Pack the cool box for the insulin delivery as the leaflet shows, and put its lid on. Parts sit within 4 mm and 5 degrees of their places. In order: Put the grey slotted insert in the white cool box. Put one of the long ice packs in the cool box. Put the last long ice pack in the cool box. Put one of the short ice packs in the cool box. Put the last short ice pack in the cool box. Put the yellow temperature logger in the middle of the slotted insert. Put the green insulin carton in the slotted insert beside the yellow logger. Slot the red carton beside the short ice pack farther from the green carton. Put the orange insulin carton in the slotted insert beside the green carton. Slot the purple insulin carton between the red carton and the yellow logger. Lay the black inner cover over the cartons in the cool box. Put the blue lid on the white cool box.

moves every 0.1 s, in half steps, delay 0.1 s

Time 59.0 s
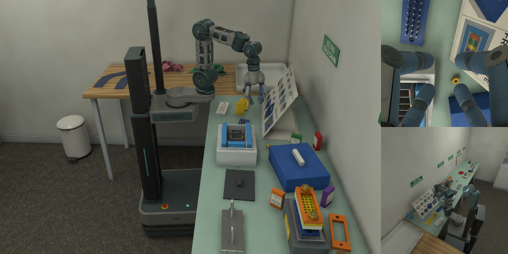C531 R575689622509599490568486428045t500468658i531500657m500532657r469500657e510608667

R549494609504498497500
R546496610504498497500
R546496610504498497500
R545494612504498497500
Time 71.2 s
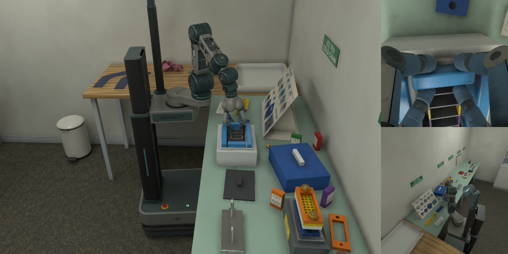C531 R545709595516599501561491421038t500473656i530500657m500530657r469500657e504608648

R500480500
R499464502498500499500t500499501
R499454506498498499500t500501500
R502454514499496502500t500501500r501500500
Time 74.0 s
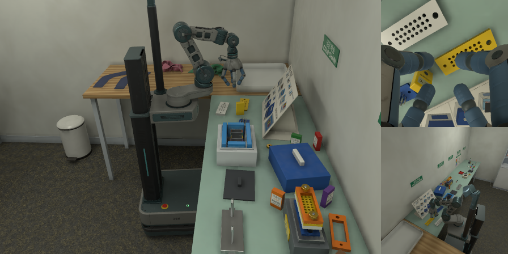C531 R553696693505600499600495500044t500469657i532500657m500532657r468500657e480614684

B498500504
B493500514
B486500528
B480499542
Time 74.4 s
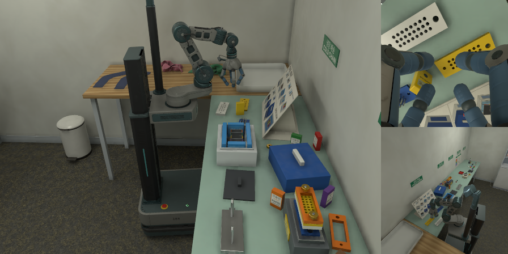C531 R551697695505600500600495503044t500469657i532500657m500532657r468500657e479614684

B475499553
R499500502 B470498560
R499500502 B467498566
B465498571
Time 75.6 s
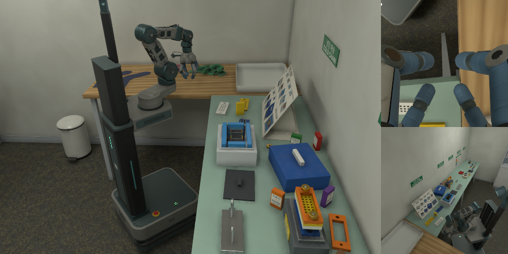C531 R485696733505600503583495556044t500469657i532500657m500532657r468500657e431614685

R503500499 B493499515
B498499501
B498500489
B495500477
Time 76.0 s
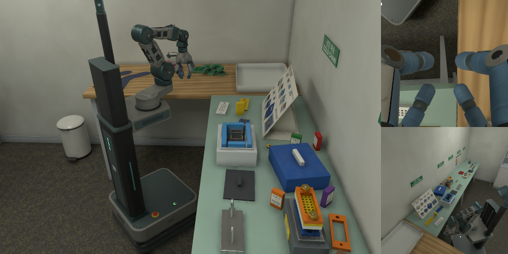C531 R480696733505600503581495559044t500469657i532500657m500532657r468500657e427614683

R501500498 B491500465
B489500454
R501500498 B487500444
B485500437
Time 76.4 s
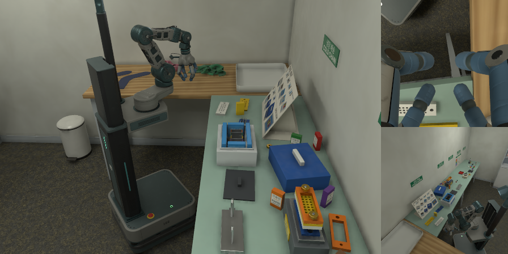C531 R485697723505600502587495549044t500469657i532500657m500532657r468500657e426614680

B483501430
B481501424
R501500498 B481501421
B481501421
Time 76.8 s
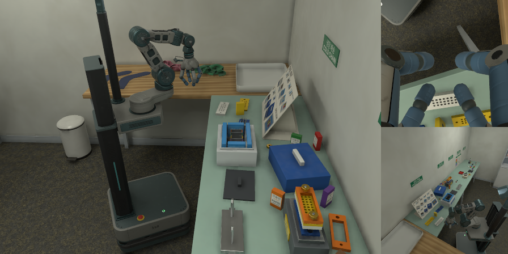C531 R490697702505600501595495530044t500469657i532500657m500532657r468500657e424614673

B481501421
B482501424
B483501429
B484501436
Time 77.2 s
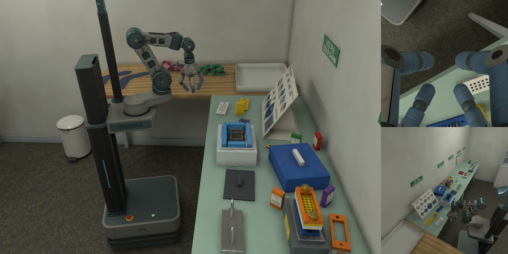C531 R491697678505600500600495507044t500469657i532500657m500532657r468500657e419614665

B486501445
B489501455
R502500501 B492500467
R501500503 B495500479
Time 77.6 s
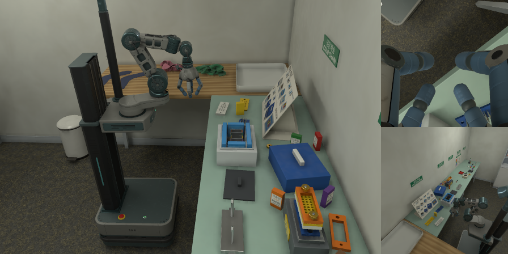C531 R488697663505600499600495492044t500469657i532500657m500532657r468500657e415614661

B498500491
B504500496
B516500494
B529500489
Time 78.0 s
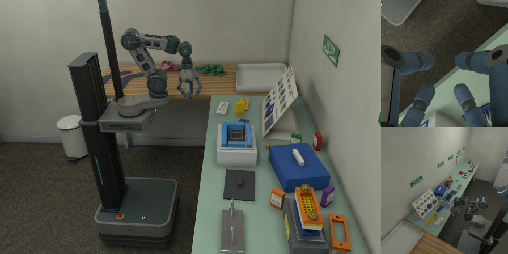C531 R489696660505600499599494488044t500469657i532500657m500532657r468500657e415614660

B541500484
B551499480
B557499476
B561499475
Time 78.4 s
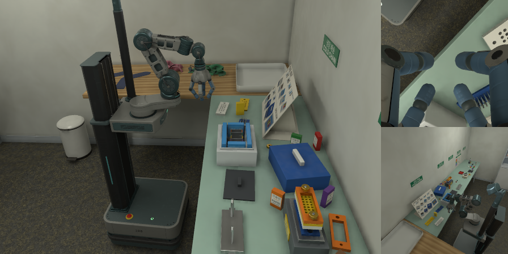C531 R509696651505600499598494482044t500469657i532500657m500532657r468500657e432614656

B561499474
B558499474
B552499477
B544499481
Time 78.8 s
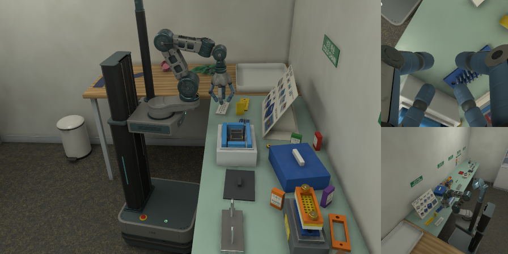C531 R535697638505600498597495475044t500469657i532500657m500532657r468500657e459614648

B533500486
B520500492
R496498503 B508500497
hold
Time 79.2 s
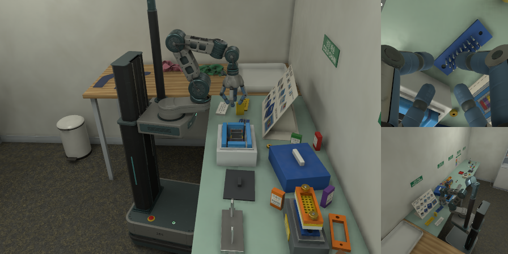C531 R547697631505600498596495471044t500469657i532500657m500532657r468500657e474614643

hold
hold
R503500504t500498500i501500500m500502500r499500500
R509502522500494500500t500490500i509500500m500510500r490500500
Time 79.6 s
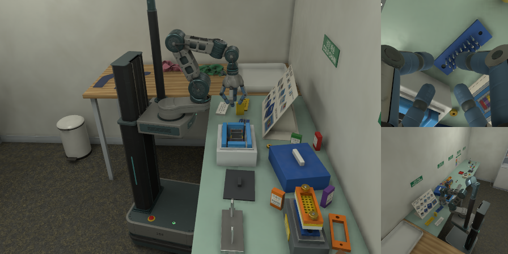C531 R546697631505600498596495471044t500468657i532500657m500532657r468500657e474614643

R516506544499488502500
R524510563501482503500
R532512576501478503500r497500500
R533512581501476503500
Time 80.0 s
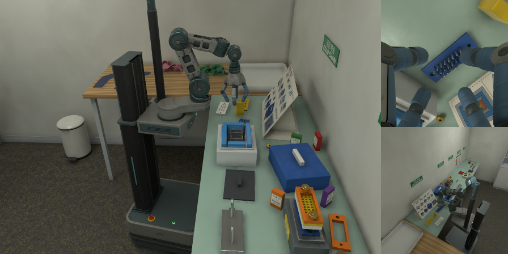C531 R550698641504600499598496481063t500459657i540500657m500541657r459500657e478612643

R533510581501476503500i501500500
R533510579503478504500
R531510573503478504500
R526510564502482501500
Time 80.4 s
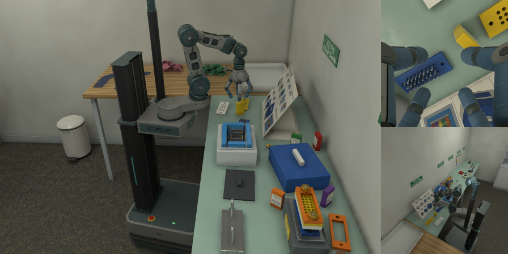C531 R557700658501600499600499498064t500459657i541500657m500542657r459500657e489609646

R519506552502486501500
R510502529502492501500
R505502509
R500500500501498498500
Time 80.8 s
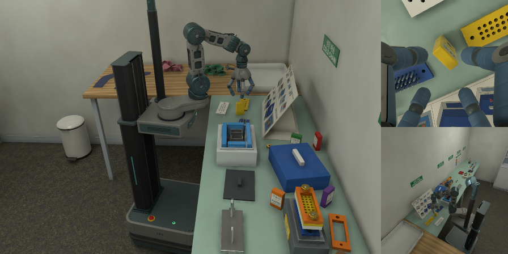C531 R561702667499600500600501506064t500459657i541500657m500542657r459500657e497608649

hold
hold
R501524498500502500500
R501546498500504500500
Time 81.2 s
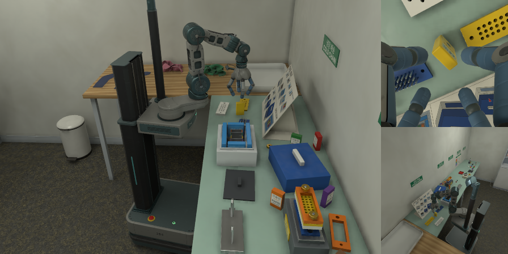C531 R561702667500600500600500507064t500459657i541500657m500542657r459500657e496608649

R500556500500504500500
R500552500
R500542500500502500500
R500532500
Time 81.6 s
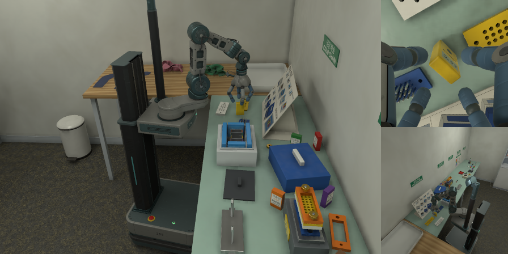C531 R561713667500600500600500505064t500459657i541500657m500542657r459500657e502608651

R500518500
hold
R500500500
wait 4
R499500502
hold
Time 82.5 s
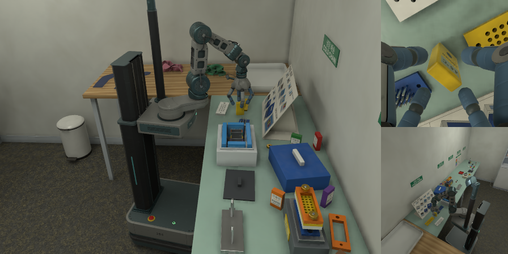C531 R561717667500600500600500504064t500459657i541500657m500542657r459500657e505608652

hold
hold
Rt500506500i494500500m500494500r506500500
Rt500512500i488500500m500488500r512500500
Rt500505500i495500500m500495500r505500500
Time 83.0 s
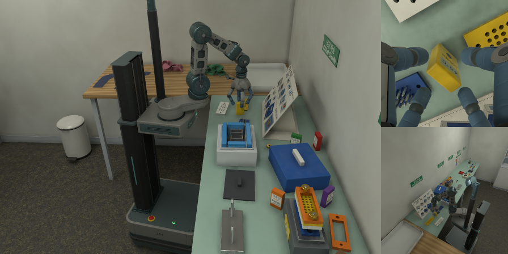C531 R561717667500600500600500504058t500462657i539500657m500539657r461500657e505608652

Rt500503499i494500499m500494499r506500499
Rt500503500i496500500m500496500r504500500
Rt500504499i495500499m500495499r505500499
Rt500506498i492500497m500491497r508500497
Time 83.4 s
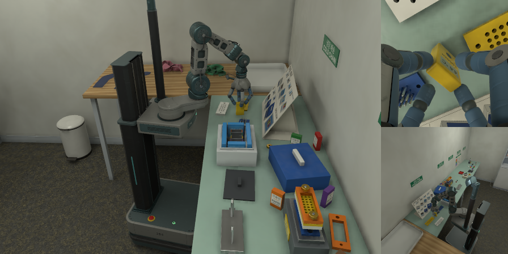C531 R561717667500600500600500504045t500468657i531500657m500532657r469500657e505608652

Rt500509496i489500495m500487494r512500495
R500496500t500508497m500487495
R500484500t500508498i494500498m500486495
R500468500
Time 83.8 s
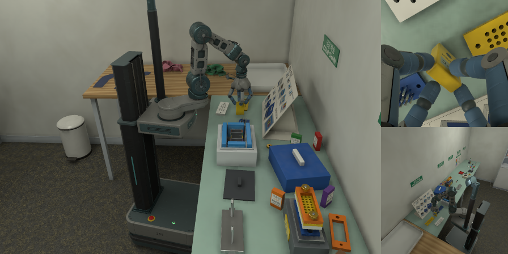C531 R561716667500600500600500504043t500469656i521500653m500531657r480500653e505608652

R500452500r501500500
R500448500
R500464500
R500486500500500500500
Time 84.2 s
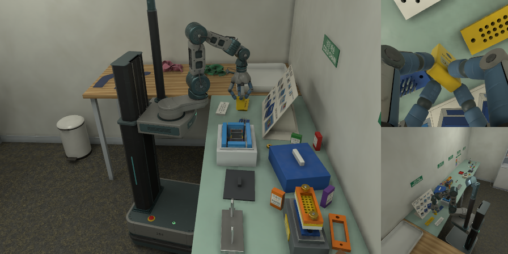C531 R561707667500600500600500504043t500469657i519500653m500531657r480500653e499608650

hold
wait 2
Ri506500502m500487495r498500499
hold
Ri506500502r494500502
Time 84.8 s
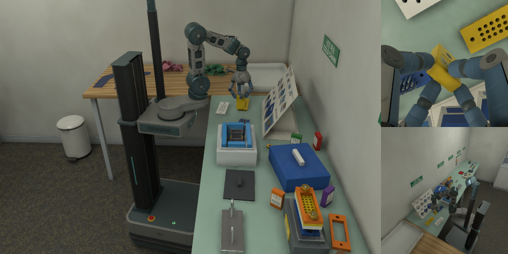C531 R561706668500600500600500504043t500469657i520500653m500531657r480500653e499608650

Ri506500502r494500502
Ri506500502r494500502
Ri506500502r494500502
Ri506500502r494500502
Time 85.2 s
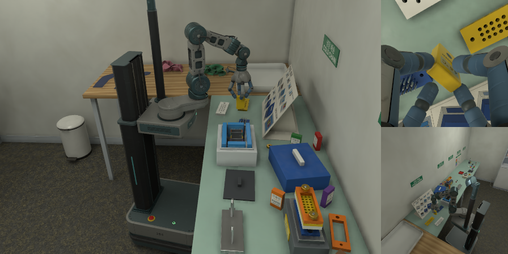C531 R561706668500600500600500504043t500469657i528500655m500531657r474500654e499608650

Ri506500502r494500502
Ri506500502r494500502
Ri506500501r494500501
Ri506500501r494500501
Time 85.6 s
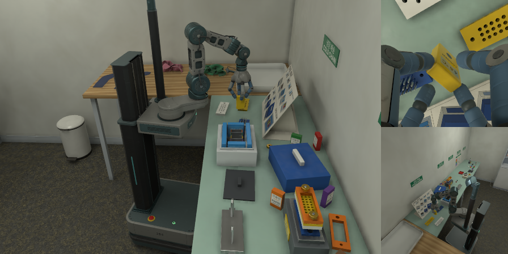C531 R561706668500600500600500504043t500469657i535500658m500531657r467500656e499608650

hold
hold
R498496486500514500500i513500502r487500502
R495490469500530500500i513500502r487500502
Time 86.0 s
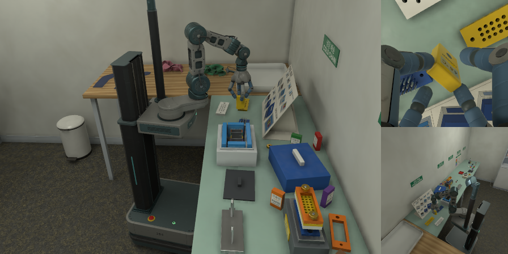C531 R561706668500600500600500504043t500469657i540500659m500531657r462500657e499608650

R493484456500540500500i513500501r487500501
R491482451500546500500i514500500r487500501
R490484448500552500500i514500500r486500500
R491484446500552500500i514500499r486500500
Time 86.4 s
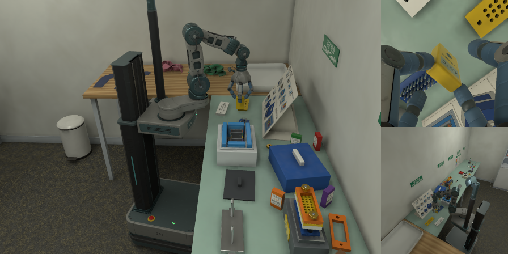C531 R559703659500600500597500478043t500469657i555500660m500531657r447500659e494608648

R492484445500552500500
R493484445500552500500
R493484447499552502500
R493482447500550500500
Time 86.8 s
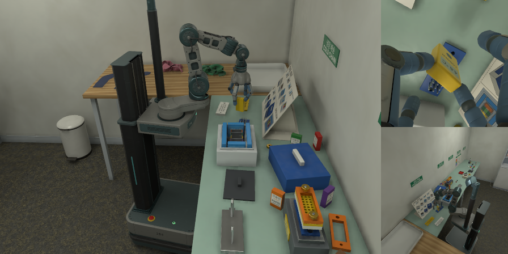C531 R558700648501600501582500442043t500469657i568500660m500531657r434500659e490609647

R491482446500550500500
R491482446500552500500
R492480449499552502500
R494480450497550501500
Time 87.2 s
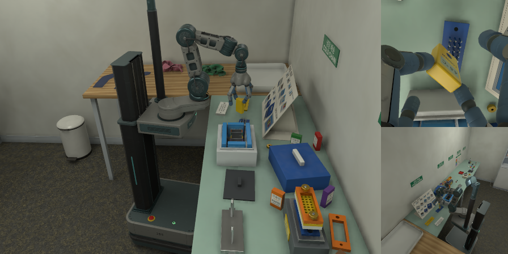C531 R556696637501600501554500416043t500469657i569500659m500531657r434500659e487609647

R492478449498550499500
R492478449500552500500
R492478449500552500500
R492478449500552500500
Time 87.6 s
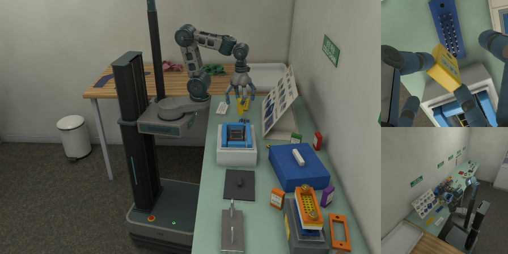C531 R554692626501600500519500402043t500469657i569500659m500531657r434500659e487610648

R492478449500552500500
R492480449500550500500
R490484448499550502500
R490486448500552500500
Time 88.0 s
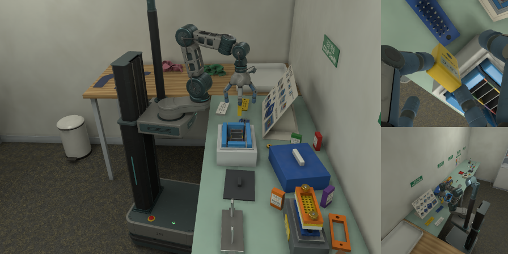C531 R552687615501600500481501402043t500469657i569500659m500531657r434500659e489610648

R490488448500552500500
R488488447500552500500
R488492447500552500500
R488492447500552500500
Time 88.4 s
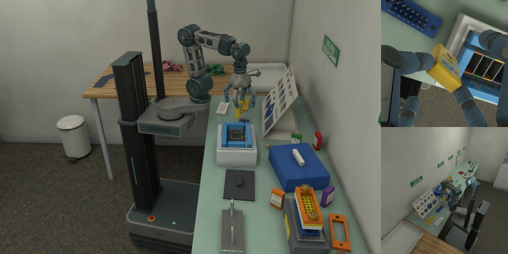C531 R550684604501600500446501416043t500469657i569500659m500531657r434500659e492609646

R488496447499552502500
R488496447499552502500
R487498449500552500500
R487498449498550499500
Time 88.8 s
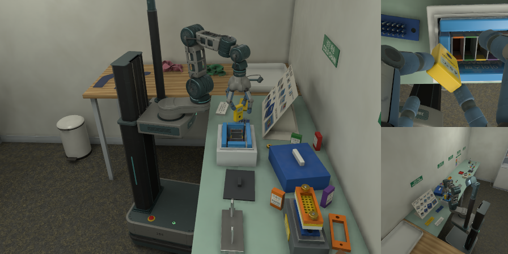C531 R547683593500600500418500443043t500469657i569500659m500531657r434500659e496609642

R488500447498550499500
R490502448500552500500
R489504450500550500500
R490504453500546500500
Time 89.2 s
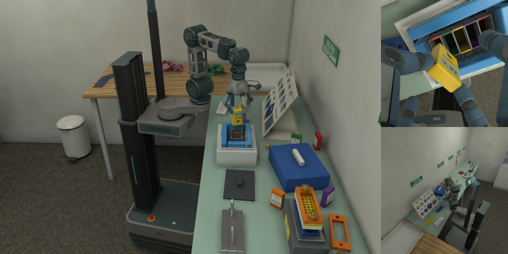C531 R545683582501600500402501478043t500469657i569500659m500531657r434500659e500608637

R493502461498538499500
R494504468498530499500
R495502482500518500500
R498500495
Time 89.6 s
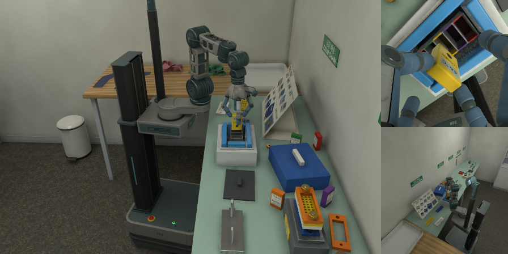C531 R543684573501600500400501507043t500469657i569500659m500531657r434500659e502608632

hold
hold
hold
Ri512500498r488500498
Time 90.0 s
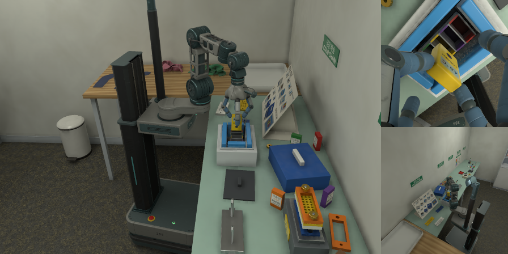C531 R543684572501600500400501510043t500469657i569500659m500531657r434500659e502608631

Rr489500499
Ri514500497r486500497
Ri513500497r487500497
Ri513500496r487500496
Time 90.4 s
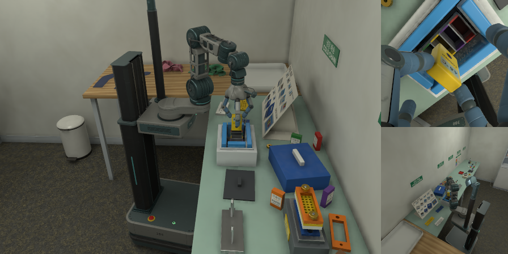C531 R543684572501600500400501510043t500469657i580500658m500531657r423500658e502608631

Ri513500495r487500496
Ri513500495r487500495
Ri513500494r487500495
Ri512500494r488500494
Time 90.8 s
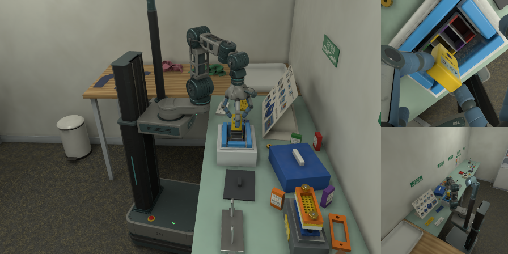C531 R543684572501600500400501510043t500469657i595500653m500531657r407500653e502608631

Ri510500495r490500496
hold
hold
hold
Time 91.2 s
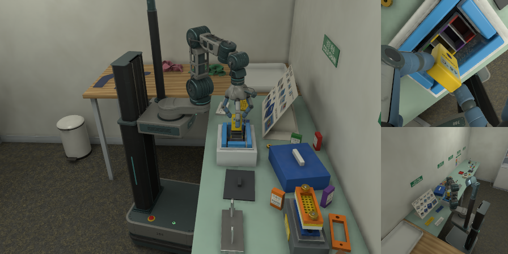C531 R543684572501600500400501510043t500469657i608500647m500531657r395500648e502608631

Ri502500500r499500501
Ri504500498r495500497
Ri505500498r494500497
Ri505500497r493500496
Ri505500497
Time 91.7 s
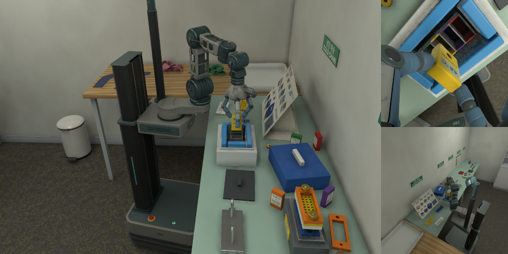C531 R543684572501600500400501510043t500469657i613500645m500531657r389500645e502608631

Ri505500497r496500497
Rr496500498
hold
hold
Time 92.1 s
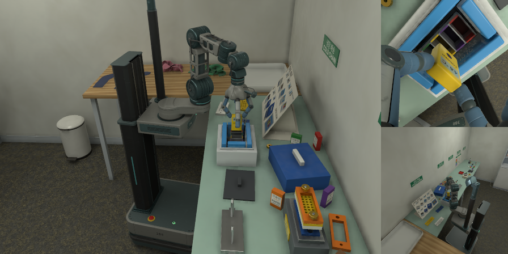C531 R543684572501600500400501510043t500469657i618500642m500531657r384500643e502608631

R502520501
R503540504
R503548504
R502544501
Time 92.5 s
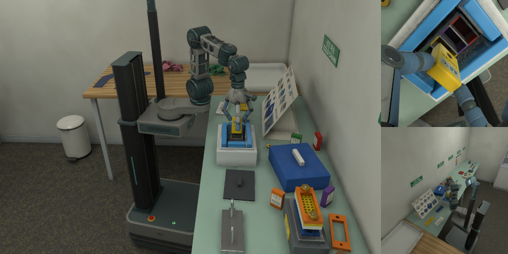C531 R543690573501600500400501510043t500469657i618500641m500531657r382500642e503608631

R500538500
R500532500
R500532500
R500536500
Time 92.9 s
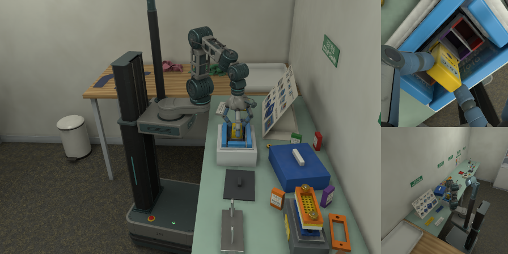C531 R544698573501600500400501510043t500469657i618500641m500531657r382500642e505608629

R498540499
R496542498
R498538499
R498530499
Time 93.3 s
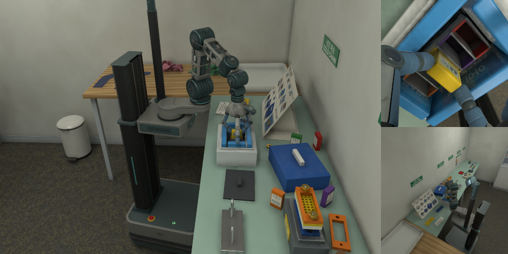C531 R543707573501600500400501509043t500469657i618500641m500531657r382500642e506609626

R500516500
hold
hold
Rt500497500i504500497m500503500r495500496
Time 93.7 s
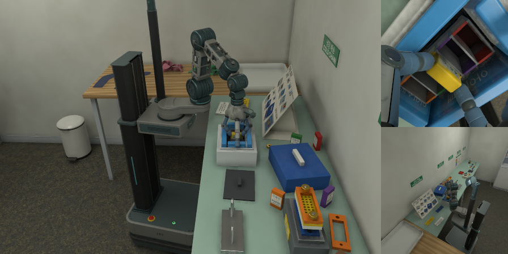C531 R543710572501600500400501510043t500469657i618500641m500531657r382500642e508609625

Rt500495500m500505500
Rt500494500m500506500
Rt500494500i504500497m500506500r496500497
Rt500494501m500507501
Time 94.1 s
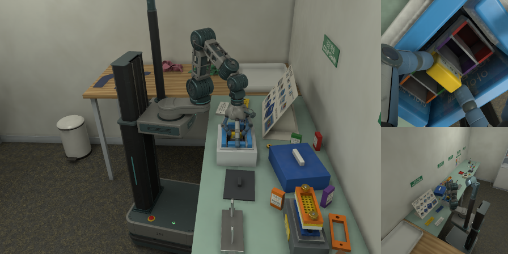C531 R543709573501600500400501510046t500467656i621500640m500533656r379500640e507609625

Rt500494502i504500497m500507502r496500497
Rt500494503r497500497
Rt500495504i502500498m500505502
Rt500495504i501500499m500503502r499500499
Rm500502502
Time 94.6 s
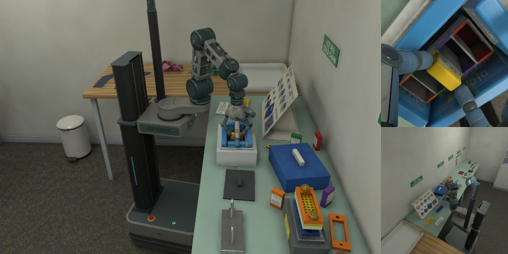C531 R543709573501600500400501510048t500467658i626500636m500533656r376500637e507609625

Rt500496501
Rt500497499m500502502
Rt500498497
R502498501t500497497m500503501
